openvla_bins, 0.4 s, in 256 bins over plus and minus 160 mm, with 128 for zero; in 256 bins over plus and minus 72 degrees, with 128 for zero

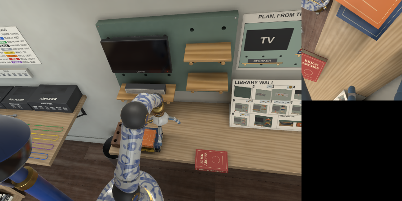R 73 166 1242, 20 67 71, 19 -74 64, 142, tips 0 -97 137, 84 48 137, -84 48 137. Base. Camera 1186, -18 -66 -73

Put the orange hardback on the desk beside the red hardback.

60 111 141 129 128 128 255 128 128 128 128 128 128 128 128 128 128 128 128
